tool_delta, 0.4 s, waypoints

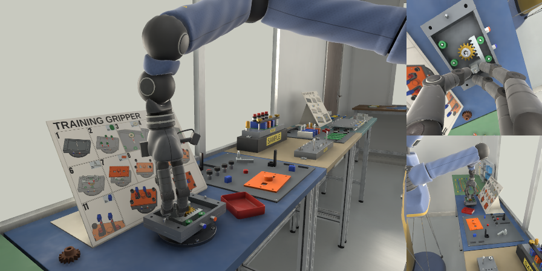R -74 268 577, 8 100 -2, 38 -5 -92, 8, tips 0 -18 175, 15 20 178, -15 6 175. Base. Camera 342, 0 19 98, 100 1 0

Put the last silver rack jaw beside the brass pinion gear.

R500500496500500500508t500497501i500500500m500513502 B500500500
